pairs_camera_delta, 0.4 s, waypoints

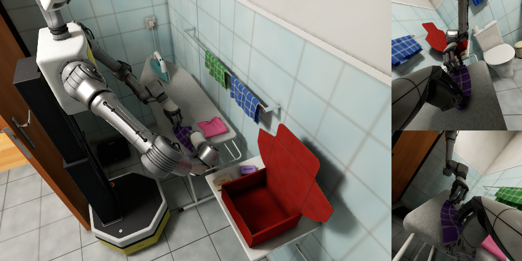R -17 74 1293, -12 31 94, -33 -91 26, 60, tips 12 9 134, 24 84 136, 7 86 135, -11 83 132. L -116 -33 1388, 21 79 58, -71 -29 64, 0, tips 19 -51 131, 26 -63 136, 6 -57 133, -11 -56 131. Base. Camera 999, -6 -71 -70

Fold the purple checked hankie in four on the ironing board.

R: position x=-1 y=-5 z=-3 rotation rx=+0.1 ry=-0.1 rz=-0.1 grip=-19 thumb thumb_x=+1 thumb_y=+11 thumb_z=-1 index index_x=+0 index_y=+0 index_z=+0 middle middle_x=+0 middle_y=+0 middle_z=+0 ring ring_x=+0 ring_y=+0 ring_z=+0 | L: position x=-1 y=+0 z=+0 thumb thumb_x=+1 thumb_y=-13 thumb_z=-6 index index_x=-3 index_y=+13 index_z=-5 middle middle_x=+0 middle_y=+1 middle_z=+0 ring ring_x=+0 ring_y=+0 ring_z=+0 | base forward=+0 left=+0 turn_left=+0.0
